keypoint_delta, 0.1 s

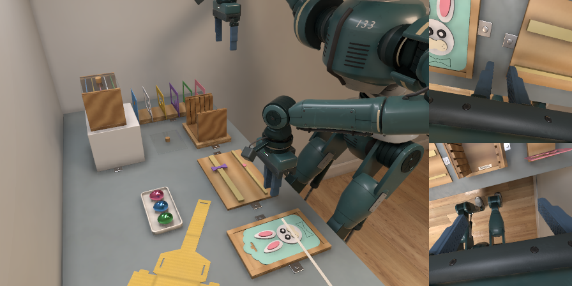R 34 270 1053, 0 100 0, -36 0 93, 110. L 137 517 610, -1 100 -1, -37 0 93, 22. Base. Camera 575, -1 53 85, 100 1 0

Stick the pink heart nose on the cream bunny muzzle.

R500500500 L481500554499500501499500501 B500500500
